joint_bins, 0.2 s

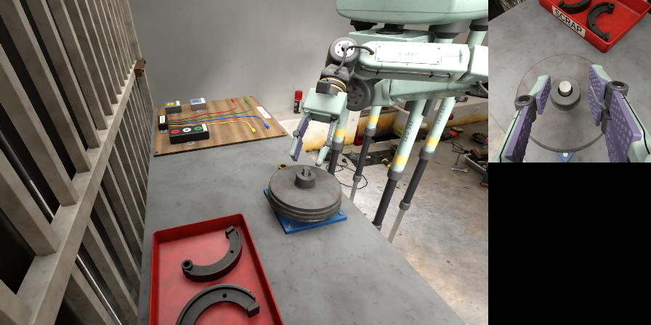R joints -95 109 65 138 105 79 -78, 655 171 129, 66 32 -68, 44 -90 1, 44. Torso joints 578. Base. Camera 1026 495 427, -44 -70 -55, -83 55 -3

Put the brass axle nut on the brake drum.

150 130 120 115 101 159 114 94 129 128 128 128
